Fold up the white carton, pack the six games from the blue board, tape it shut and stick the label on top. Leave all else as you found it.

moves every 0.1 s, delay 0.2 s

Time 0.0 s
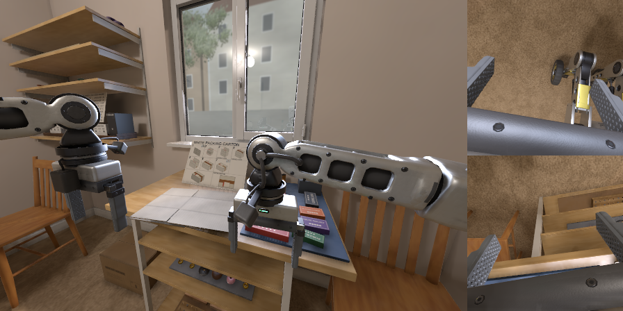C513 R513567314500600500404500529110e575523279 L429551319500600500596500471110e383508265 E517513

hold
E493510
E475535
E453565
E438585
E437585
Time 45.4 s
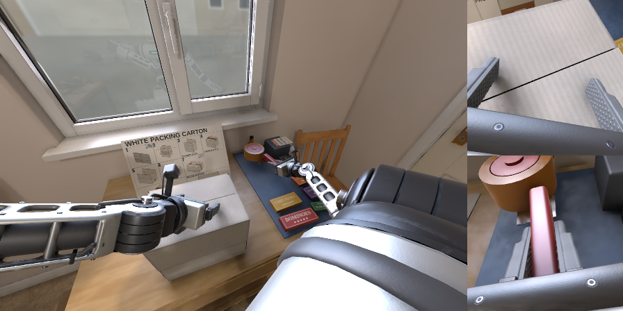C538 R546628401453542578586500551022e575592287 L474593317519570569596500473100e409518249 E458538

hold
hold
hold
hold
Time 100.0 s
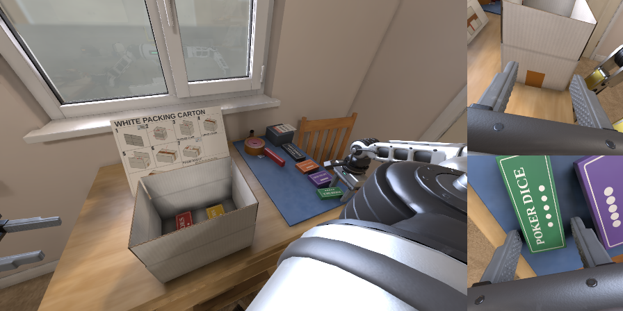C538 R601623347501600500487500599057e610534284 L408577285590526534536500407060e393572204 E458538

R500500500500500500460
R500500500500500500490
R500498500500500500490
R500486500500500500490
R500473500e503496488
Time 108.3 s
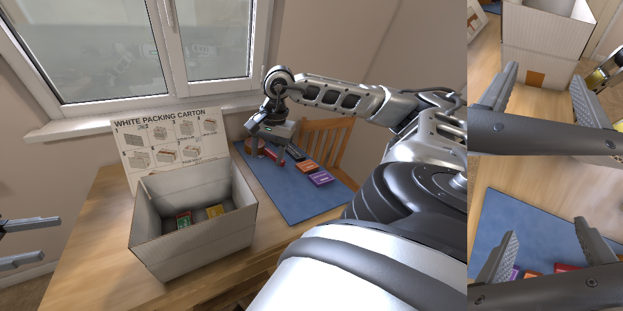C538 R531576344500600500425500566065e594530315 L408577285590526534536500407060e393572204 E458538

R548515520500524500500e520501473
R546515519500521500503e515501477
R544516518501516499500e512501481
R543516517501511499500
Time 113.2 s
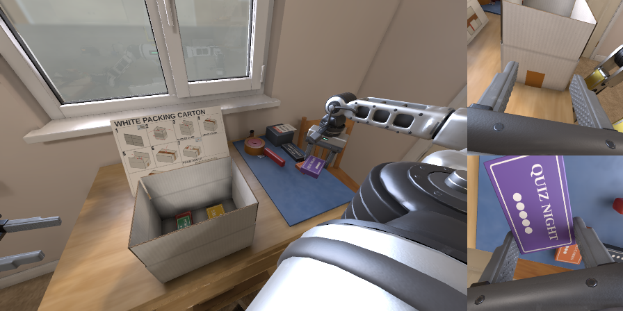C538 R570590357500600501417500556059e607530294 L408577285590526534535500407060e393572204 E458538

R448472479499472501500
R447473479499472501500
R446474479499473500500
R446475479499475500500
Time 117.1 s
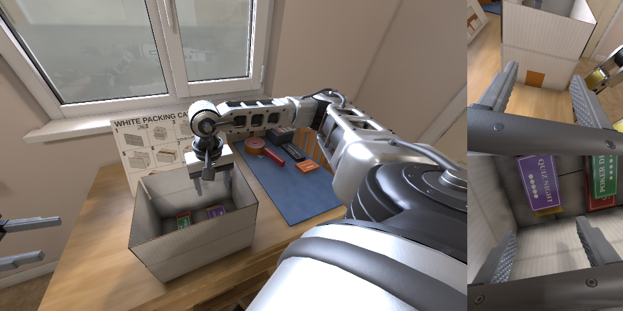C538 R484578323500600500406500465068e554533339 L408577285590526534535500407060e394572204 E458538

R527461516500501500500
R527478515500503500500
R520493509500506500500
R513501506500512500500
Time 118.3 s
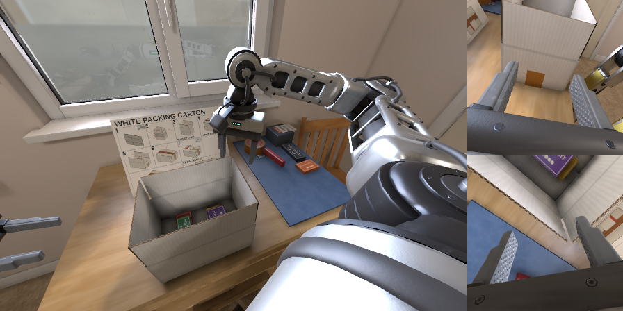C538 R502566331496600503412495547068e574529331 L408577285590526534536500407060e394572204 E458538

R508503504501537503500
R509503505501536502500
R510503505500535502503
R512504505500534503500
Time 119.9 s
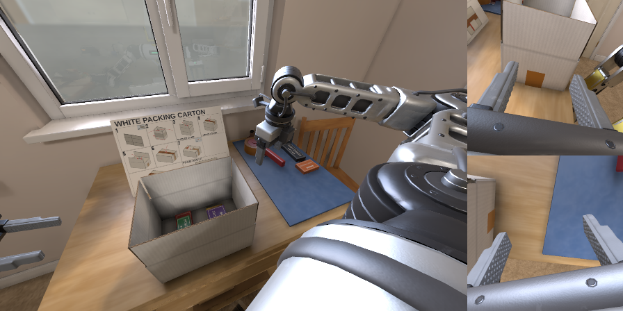C538 R530575348501598518584490553083e596530313 L408577285590526534536500407060e393572204 E458538

R526510517503533502500
R528511519503533502500
R529512520503533502500
R530512520503532502500
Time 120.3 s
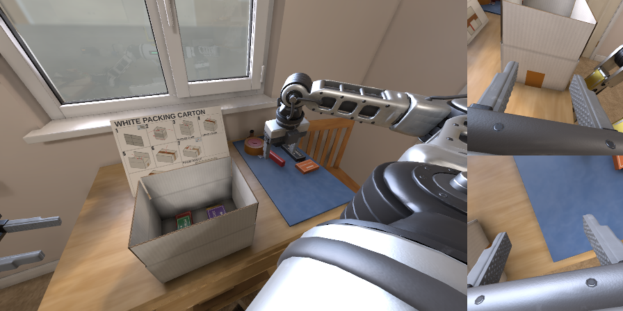C538 R540579355506598520599492512083e599530308 L408577285590526534536500407060e394572204 E458538

R531512521503532502500
R532513522504531501500e503503497
R534514524504531500500
R538516527504532500500
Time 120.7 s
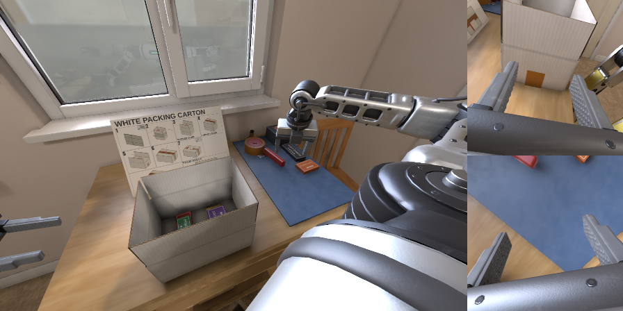C538 R554584364513597520593495464083e601530306 L408577285590526534536500407060e393572204 E458538

R542519529504533499500
R543520530504532499500
R540518529504530499500
R534515524504524499500
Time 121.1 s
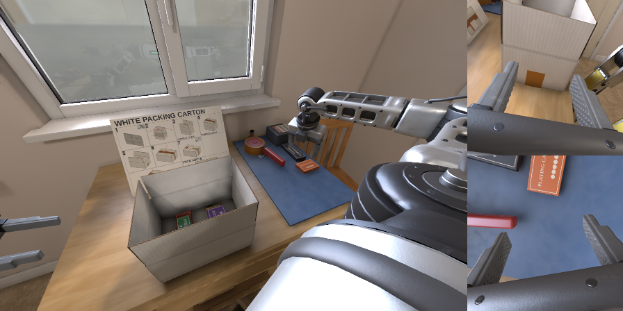C538 R571592376523596516564498423083e599530308 L408577285590526534536500407060e393572204 E458538

R525512519503518499500
R513507511502510499500
hold
hold
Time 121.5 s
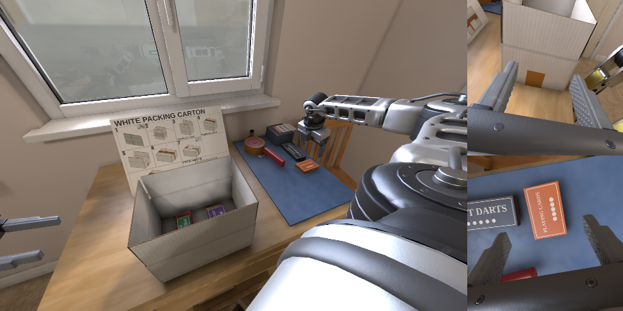C538 R583597384528595513540500408083e596531313 L408577285590526534536500407060e393572203 E458538

hold
R493515497495499509500
R487531493491499518500
R486538493491499519500
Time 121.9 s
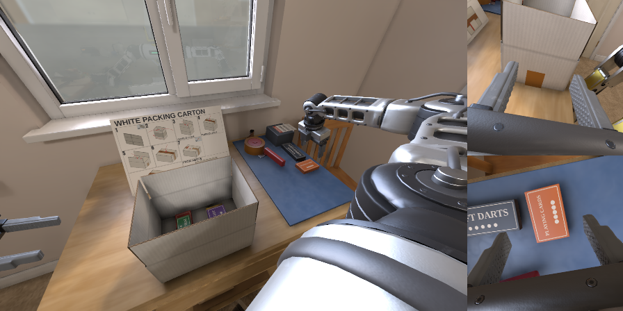C538 R582600384523597510540500409083e596531313 L408577285590526534536500407060e393572204 E458538

R487538494493499516500
R493533497496499510500
R498527499
R500521500
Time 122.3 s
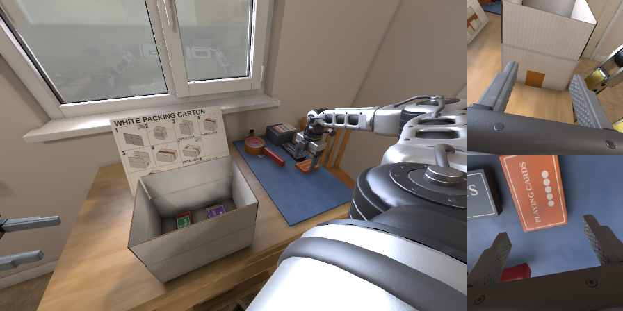C538 R577616381500600500542500409083e592533317 L408577285590526534536500407060e393572204 E458538

R500515500500500500460
R500508500500500500460
R500502500500500500460
R500500500500500500490
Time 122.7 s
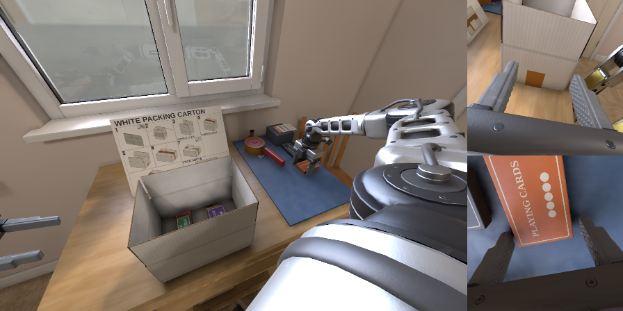C538 R577623382500600500542500409059e590534319 L408577285590526534536500407060e393572204 E458538

R500498500500500500490
R500486500500500500490
R500473500
R500465500
R500465500
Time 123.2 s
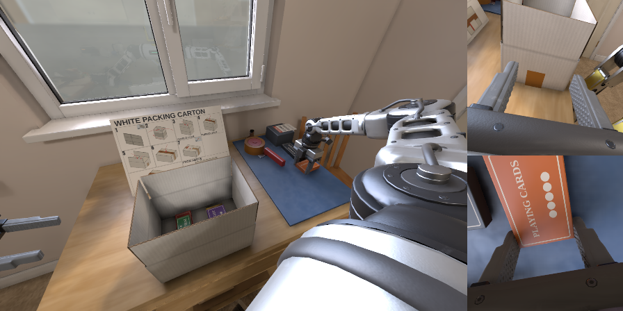C538 R577619381500600500542500409059e592533317 L408577285590526534536500407060e393572203 E458538

R500478500
R500493500
hold
hold
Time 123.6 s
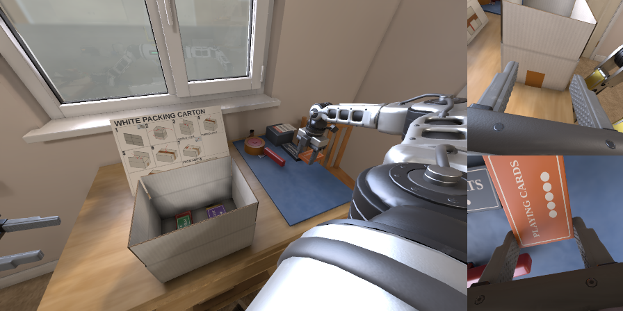C538 R577607381500600500542500409059e594531315 L408577285590526534536500407060e393572204 E458538

R487493494500497502500
R473485489499493504500
R462478485498489506500
R456475483497487507500
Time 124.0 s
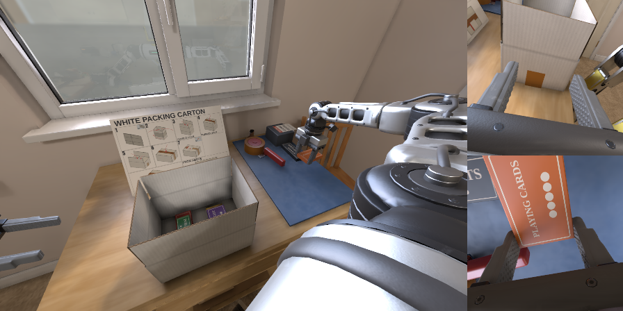C538 R571604379497600499546501411059e595531314 L408577285590526534535500407060e393572204 E458538

R452472480496486508500
R450471479496486508500
R450472479497485508500
R451473478498485507500
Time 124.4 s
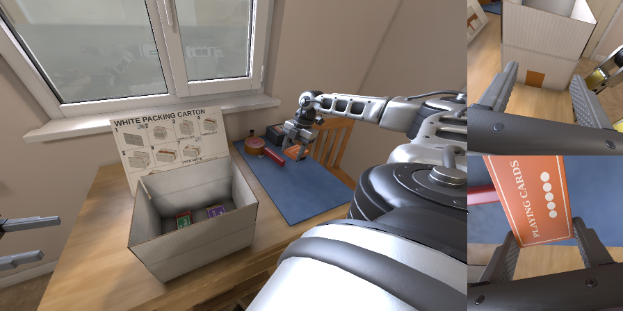C538 R548591370485599492565503424059e595530314 L408577285590526534535500407060e393572204 E458538

R453473475498484505500
R455473473499483504500
R455473470500482504500
R456474467500482504500
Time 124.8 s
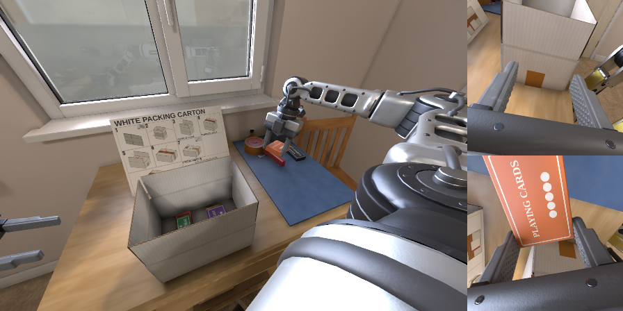C538 R527579358481597486582508443059e592531317 L408577285590526534535500407060e393572204 E458538

R457475466500481503500
R458477465501480502500
R459478463503479500500e474495520 Le500500500
R460479462505479499500
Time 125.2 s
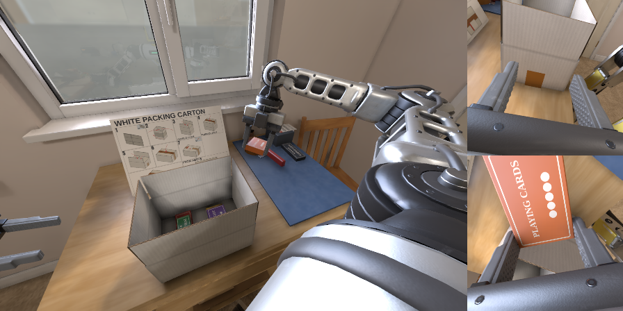C538 R511570345482597482593511466059e584531324 L408577285590526534535500407060e393572204 E458538

R462484461505478499500
R464491460506477498500
R467496461509476497500
R470498461511475495500
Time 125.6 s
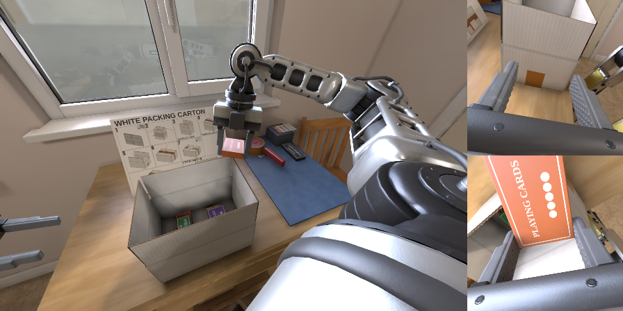C538 R492563326491599487599509505059e569528334 L408577285590526534535500407060e393572203 E458538

R471499463510478495500
R470501465508483496500e445487508
R465505466505491498500e445491504
R461510468e446498500
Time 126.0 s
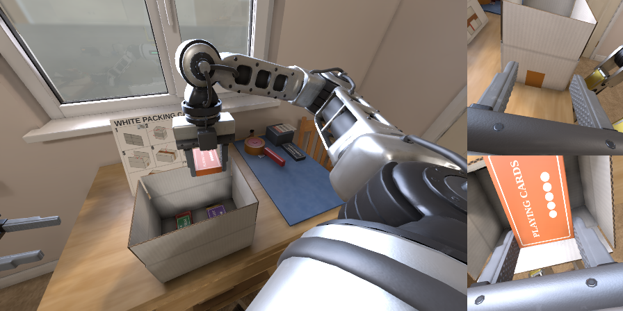C538 R480563312500600499594500533059e545524340 L408577285590526534535500407060e393572204 E458538

R464518474e456505498
R472525481499500501500e469508497
R485535490e485517499
R495544497e497523501
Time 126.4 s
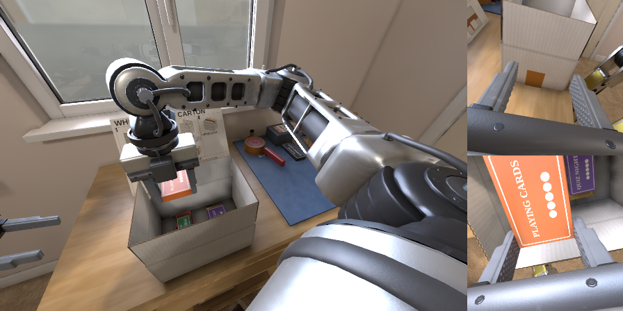C538 R466570300501600500593499535059e525525339 L408577285590526534535500407060e393572204 E458538

R500553500
R501558501
R501555501
R501547501
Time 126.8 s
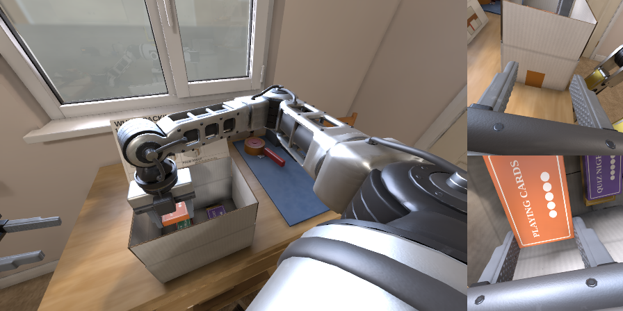C538 R464593299500600500594500535059e524537339 L408577285590526534536500407060e394572204 E458538

R500536500
R500526500
R500518500
R500513500500500500510
